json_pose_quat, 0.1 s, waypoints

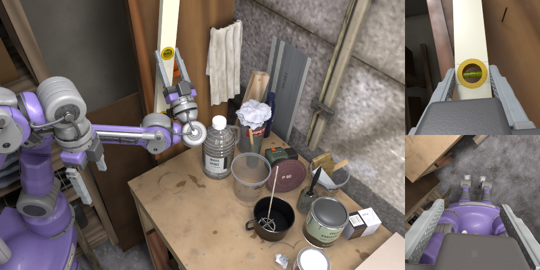R 282 53 445, 0 0 -100, 0 -100 0, 80. L 362 442 533, -43 69 59, 76 62 -17, 46. Camera 599 -343 1075, -12 67 -73, 99 17 -1
{"right": {"position": [0.282, 0.053, 0.445], "rotation": [0.000, -1.000, 0.000, -0.001], "gripper": 0.080}, "left": {"position": [0.362, 0.442, 0.533], "rotation": [0.821, -0.262, -0.371, -0.346], "gripper": 0.046}}

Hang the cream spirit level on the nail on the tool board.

{"left": {"position": [0.361, 0.444, 0.537], "rotation": [0.821, -0.250, -0.374, -0.352], "gripper": 0.036}}
